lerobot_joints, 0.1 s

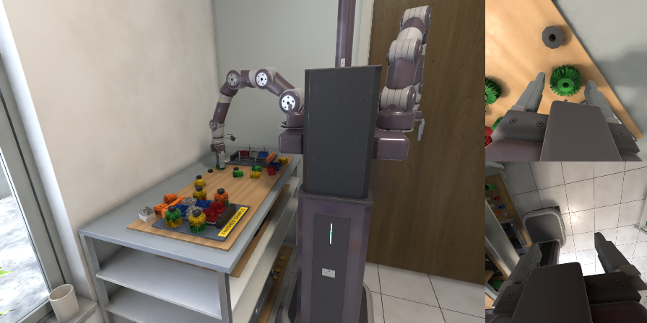R joints 20 8 25 127 0 20 -20, 306 -276 191, 0 0 -100, 0 -100 0, 94. L joints 77 52 24 76 0 28 54, 162 621 40, 0 -1 -100, 76 65 -1, 70. Torso joints 783. Base. Camera -1042 -30 494, 87 37 -31, 38 -92 -5
{"right_j1.pos": 19.8, "right_j2.pos": 8.0, "right_j3.pos": 25.0, "right_j4.pos": 127.3, "right_j5.pos": 0.1, "right_j6.pos": 19.8, "right_j7.pos": -20.0, "right_grip.pos": 100, "left_j1.pos": 76.7, "left_j2.pos": 52.2, "left_j3.pos": 23.7, "left_j4.pos": 76.4, "left_j5.pos": -0.3, "left_j6.pos": 27.9, "left_j7.pos": 54.0, "left_grip.pos": 74, "t1.pos": 783.1, "forward.pos": 0.0, "left.pos": 0.0, "turn_left.pos": 0.0}

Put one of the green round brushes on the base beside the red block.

{"right_j1.pos": 19.9, "right_j2.pos": 8.0, "right_j3.pos": 25.0, "right_j4.pos": 127.3, "right_j5.pos": 0.1, "right_j6.pos": 19.7, "right_j7.pos": -20.0, "right_grip.pos": 100, "left_j1.pos": 76.7, "left_j2.pos": 53.7, "left_j3.pos": 24.0, "left_j4.pos": 75.6, "left_j5.pos": -0.3, "left_j6.pos": 26.8, "left_j7.pos": 54.0, "left_grip.pos": 74, "t1.pos": 783.1, "forward.pos": 0.2, "left.pos": -0.1, "turn_left.pos": 0.0}
